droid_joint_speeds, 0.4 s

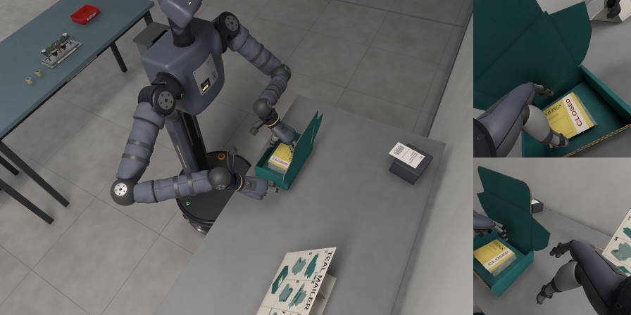R joints 25 70 -37 120 72 -45 35, 472 -223 155, -7 43 -90, 97 23 3, 84, tips 14 -4 125, 24 93 126, 6 97 125, -10 40 66, -22 39 59. L joints 41 18 -68 116 11 -99 70, 455 3 91, 1 0 -100, -100 2 -1, 93, tips 15 6 124, 24 -100 125, 6 -103 125, -10 -41 66, -21 -39 60. Torso joints 748. Base. Camera 805 -760 1255, -36 45 -82, 86 51 -10

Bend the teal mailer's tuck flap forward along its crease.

[-0.29, 0.00, 0.15, -0.01, -0.24, 0.44, 0.65, 0.38, 0.000, 0.008, -0.001, 0.000, -0.030, 0.000, 0.000, -0.038, 0.000, 0.000, 0.000, 0.000, 0.000, 0.000, 0.000, 0.16, 0.07, 0.17, 0.59, 0.05, -0.28, 0.06, 0.47, 0.000, -0.037, 0.000, 0.000, 0.040, 0.000, 0.000, 0.040, 0.000, 0.000, 0.000, 0.000, 0.000, 0.000, 0.000, 0.001, 0.000, 0.000, 0.000]
